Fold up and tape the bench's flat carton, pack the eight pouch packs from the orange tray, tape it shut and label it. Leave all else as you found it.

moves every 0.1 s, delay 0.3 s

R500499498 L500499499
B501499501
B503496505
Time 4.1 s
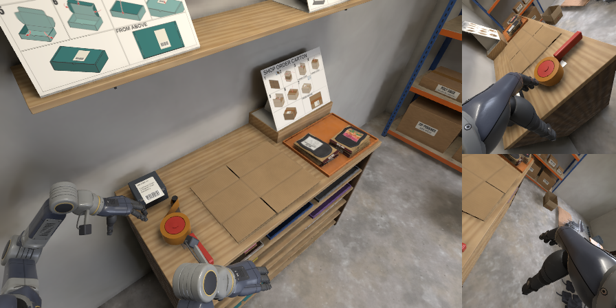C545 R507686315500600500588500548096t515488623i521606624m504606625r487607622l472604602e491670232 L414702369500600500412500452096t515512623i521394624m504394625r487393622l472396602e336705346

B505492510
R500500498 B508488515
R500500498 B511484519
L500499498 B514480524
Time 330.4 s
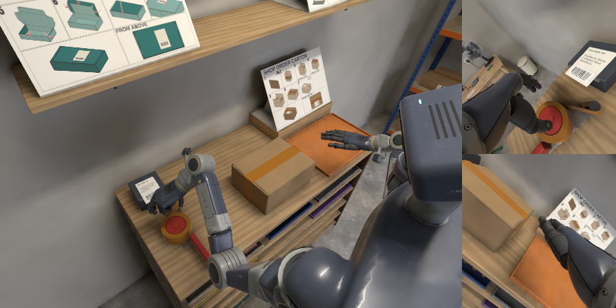C545 R611695446477595521428469562029t556604574i527643597m504653602r482644598l460624584e635708368 L445698385491600503596508525070t515493624i524409626m507408625r490460566l479461560e499689327

L488489514502529509500t500498500i500505500m500505500
L488491513502528508500t500498500i500506500m500505500
L487493513502527508500t500497500e492502483
L487496513503526508500m500502500
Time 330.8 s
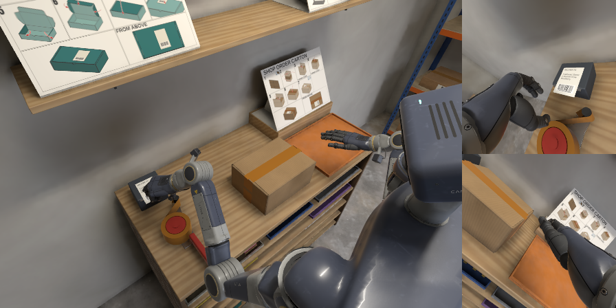C545 R611695446477595521428469562029t556604574i527643597m504653602r482644598l460624584e635708368 L440691392481597511596521482044t515483624i524423626m507424625r490460566l479461560e497691321

L486499513503526508500t501489498i499506499m500505499r500499498l500500498
L486500514502528508500t500499500i500500499m500501500r500499500l501500500
L486500515502528508500i500498500m500499500r500500501l500500501
L490500509502518505500
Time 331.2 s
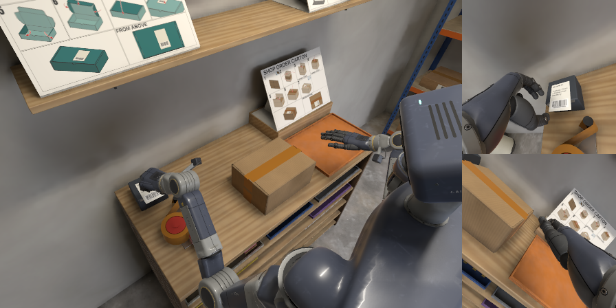C545 R611695446477595521428469562029t556604574i527643597m504653602r482644598l460624584e635708368 L433689399476594524574534443034t515478624i524429625m507428625r490460565l478461559e493692312

L496500503
L500500500501501500500
hold
hold
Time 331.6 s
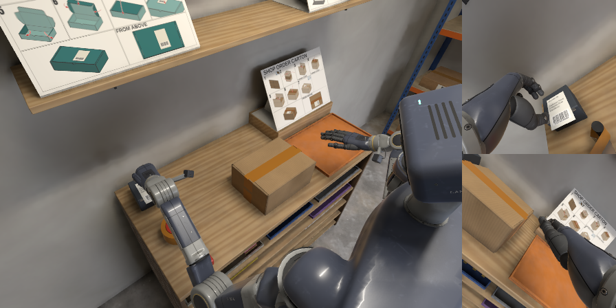C545 R611695446477595521428469562029t556604574i527643597m504653602r482644598l460624584e635708368 L429689404476592532554540426037t515479624i524427625m507427625r490460566l478461560e490690310

L499515499
L498535498
L498543498500501500500
L499538499
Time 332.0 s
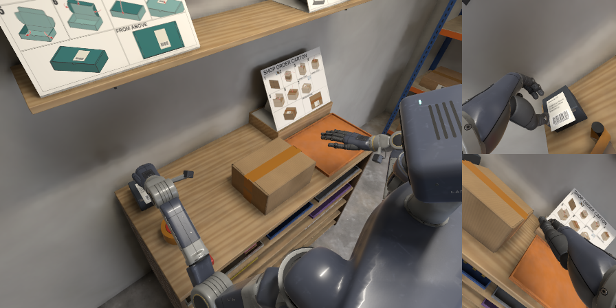C545 R611695446477595521428469562029t556604574i527643597m504653602r482644598l460624584e635708368 L429689404476591533553541426037t515479624i524427625m507427625r490460566l478461560e490690309

L499530500
L499524500
L498517502
L497510504
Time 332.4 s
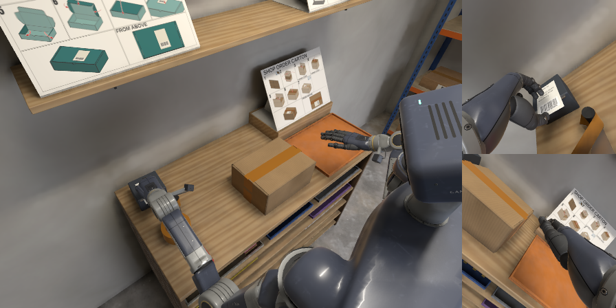C545 R611695446477595521428469562029t556604574i527643597m504653602r482644598l460624584e635708368 L428706404476591533553540425037t515479624i524427625m507427625r490460566l478461560e495695307

L495503507
L494500508
L494499509
L494499508
